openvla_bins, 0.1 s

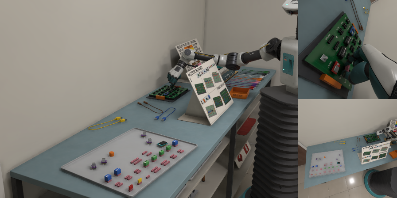R 159 -90 2446, -31 84 45, -48 27 -84, 4, tips 15 34 124, 15 61 125, 7 45 62, -10 43 56, -22 42 51. Base. Camera 722, 0 -95 -31

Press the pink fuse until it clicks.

128 126 127 128 128 128 0 127 116 134 126 140 134 128 128 128 128 128 128 128 128 128 128 128 128
